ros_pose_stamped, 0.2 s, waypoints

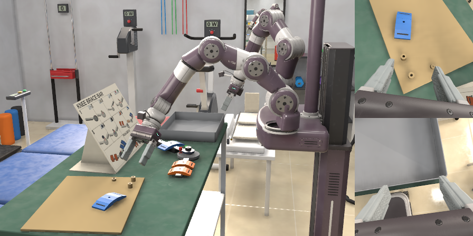R 319 -353 113, 43 -1 -90, 0 -100 0, 94. L 560 391 91, 30 63 -72, 91 -42 1, 74. Base. Camera 109 1709 614, 21 -94 -26, -98 -21 -2
right_pose: {position: {x: 0.3193, y: -0.3535, z: 0.1134}, orientation: {x: 0.976, y: -0.002, z: 0.218, w: 0.002}}
right_gripper: {position: 0.0940}
left_pose: {position: {x: 0.5597, y: 0.3908, z: 0.0909}, orientation: {x: -0.780, y: -0.503, z: -0.316, w: 0.197}}
left_gripper: {position: 0.0738}
base: {forward: 0.0000, left: 0.0000, turn_left: 0.000}

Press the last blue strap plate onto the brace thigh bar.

right_pose: {position: {x: 0.3194, y: -0.3534, z: 0.1134}, orientation: {x: 0.976, y: -0.002, z: 0.218, w: 0.003}}
left_pose: {position: {x: 0.5675, y: 0.4442, z: 0.0888}, orientation: {x: -0.768, y: -0.518, z: -0.316, w: 0.204}}
